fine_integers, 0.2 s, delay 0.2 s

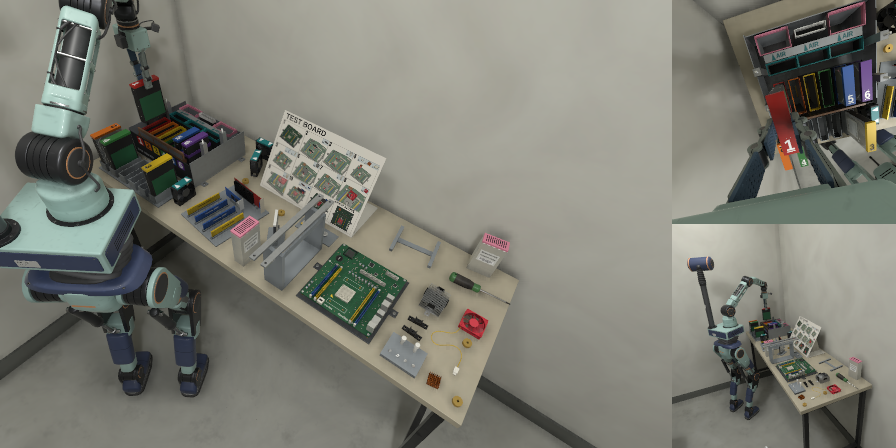R 634 36 294, -1 0 -100, -56 -83 1, 26. Base. Camera -658 -559 1009, 68 -8 -73, -1 -99 11
63424,3630,29361,29971,-9261,-128,2551,0,0,0

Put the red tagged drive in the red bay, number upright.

63462,3605,27618,29995,-9271,-33,1667,-6,-6,1
